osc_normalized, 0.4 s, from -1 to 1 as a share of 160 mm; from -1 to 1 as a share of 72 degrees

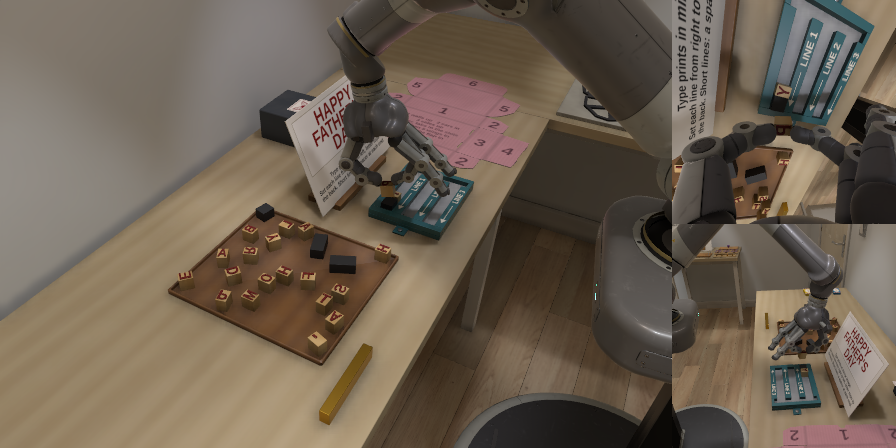R 522 -146 85, -22 -2 -97, -97 -11 22, 16, tips 0 -22 158, 30 111 168, 0 18 160, -30 106 170. Camera 294 713 697, 28 -73 -63, -93 -36 0

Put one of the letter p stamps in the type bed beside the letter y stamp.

[-0.035, -0.337, -0.102, -0.001, 0.020, -0.182, 0.98, 0.000, 0.000, 0.000, 0.000, 0.000, 0.000, 0.000, 0.000, 0.000, 0.000, 0.000, 0.000]
